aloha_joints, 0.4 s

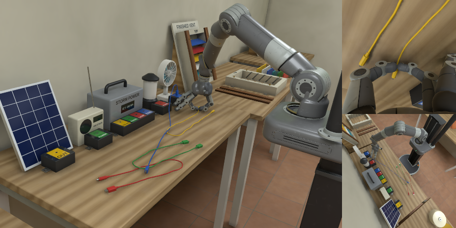R joints 4 57 -34 88 31 50 -107, 626 -291 3, 9 -3 -100, 80 60 5, 0, tips 0 -16 157, 30 121 161, 0 6 160, -30 122 158. Torso joints 795. Base. Camera -92 1257 646, 46 -81 -37, -85 -52 9
[0.072, 0.996, -0.596, 1.543, 0.542, 0.872, -1.862, 0.00, 0.000, -0.016, 0.157, 0.030, 0.121, 0.161, 0.000, 0.006, 0.160, -0.030, 0.122, 0.158, 0.795, 0.000, 0.000, 0.000]

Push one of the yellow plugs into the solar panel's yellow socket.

[0.067, 0.969, -0.604, 1.549, 0.517, 0.896, -1.858, 0.00, 0.000, -0.012, 0.157, 0.030, 0.117, 0.163, 0.000, 0.001, 0.158, -0.030, 0.112, 0.167, 0.795, 0.000, 0.000, 0.000]
